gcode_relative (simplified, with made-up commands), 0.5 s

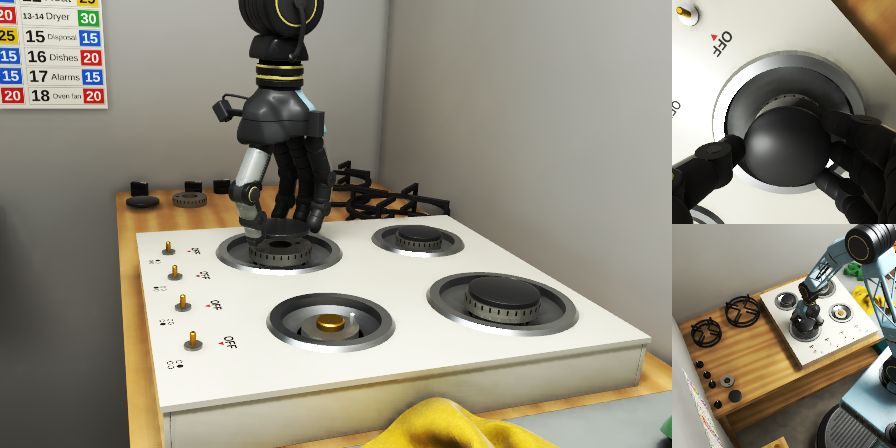R 575 -39 108, 1 0 -100, 94 34 1, 75, tips 0 -47 175, 30 41 178, 0 51 178, -30 42 178. Camera 110 -737 365, 60 74 -30, 78 -62 4

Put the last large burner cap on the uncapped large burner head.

G91 G1 X5.5 Y2.2 Z-17.6 A1.2 B-0.4 C0.0 S60.6
M100 (thumb) 0.0 -16.3 4.1
M100 (index) 0.0 6.1 1.1
M100 (middle) 0.0 15.9 2.2
M100 (ring) 0.0 5.4 1.0
